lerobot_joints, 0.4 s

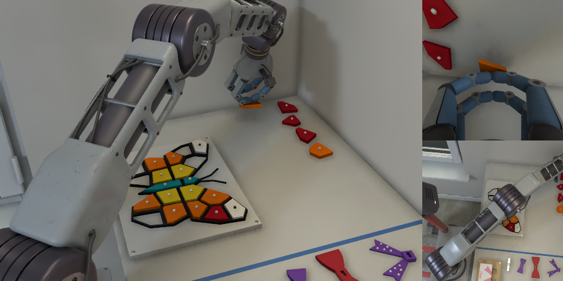R joints -45 59 49 18 61 -152, 833 619 848, -5 34 -94, -99 -16 0, 0, tips 18 -9 131, 18 7 131, -18 6 130, -18 -6 130. Torso joints 298. Base. Camera 411 -519 1468, 23 82 -52, 95 -30 -5
{"j1.pos": -45.1, "j2.pos": 59.0, "j3.pos": 49.1, "j4.pos": 18.2, "j5.pos": 61.0, "j6.pos": -151.5, "grip.pos": 0, "thumb_x.pos": 18.4, "thumb_y.pos": -8.7, "thumb_z.pos": 130.5, "index_x.pos": 18.4, "index_y.pos": 7.2, "index_z.pos": 130.9, "middle_x.pos": -18.4, "middle_y.pos": 5.7, "middle_z.pos": 130.0, "ring_x.pos": -18.4, "ring_y.pos": -6.3, "ring_z.pos": 130.0, "t1.pos": 298.1, "forward.pos": 0.0, "left.pos": 0.0, "turn_left.pos": 0.0}

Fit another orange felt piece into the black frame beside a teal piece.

{"j1.pos": -47.8, "j2.pos": 41.7, "j3.pos": 82.4, "j4.pos": 20.8, "j5.pos": 43.8, "j6.pos": -149.5, "grip.pos": 0, "thumb_x.pos": 18.4, "thumb_y.pos": -5.0, "thumb_z.pos": 128.4, "index_x.pos": 18.4, "index_y.pos": 1.4, "index_z.pos": 127.8, "middle_x.pos": -18.4, "middle_y.pos": 0.9, "middle_z.pos": 127.7, "ring_x.pos": -18.4, "ring_y.pos": -1.8, "ring_z.pos": 127.2, "t1.pos": 298.0, "forward.pos": 0.0, "left.pos": 0.0, "turn_left.pos": 0.0}
